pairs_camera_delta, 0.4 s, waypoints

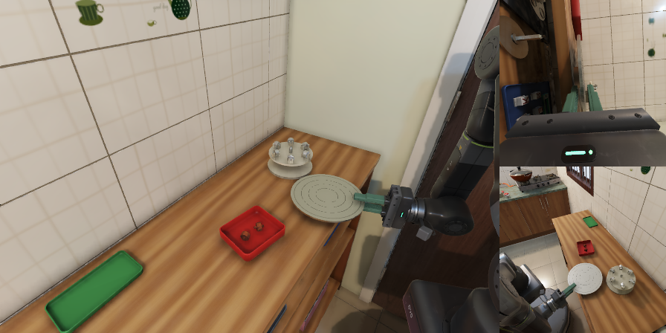R 294 94 733, -95 -15 26, -3 -82 -56, 18. Base. Camera 520, -3 -82 -57

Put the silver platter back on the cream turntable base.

position x=+0 y=+0 z=+0 grip=-18 | base forward=+0 left=+0 turn_left=+0.0
